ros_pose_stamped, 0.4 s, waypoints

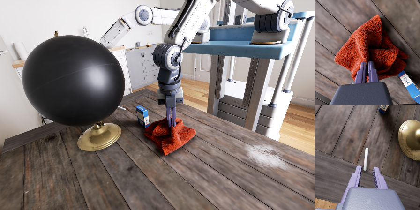R 824 -320 83, 8 46 -89, 95 25 21, 25. L 789 94 65, -7 -7 -99, 76 -64 -1, 4. Camera 1092 426 381, -53 -71 -46, -77 63 -9
right_pose: {position: {x: 0.8236, y: -0.3202, z: 0.0829}, orientation: {x: -0.575, y: -0.783, z: -0.213, w: 0.107}}
right_gripper: {position: 0.0255}
left_pose: {position: {x: 0.7894, y: 0.0941, z: 0.0648}, orientation: {x: 0.906, y: 0.421, z: -0.048, w: 0.019}}
left_gripper: {position: 0.0040}

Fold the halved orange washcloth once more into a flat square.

right_pose: {position: {x: 0.8235, y: -0.3202, z: 0.0833}, orientation: {x: -0.575, y: -0.783, z: -0.213, w: 0.107}}
left_pose: {position: {x: 0.7895, y: 0.0941, z: 0.0656}, orientation: {x: 0.905, y: 0.422, z: -0.048, w: 0.019}}
left_gripper: {position: 0.0140}
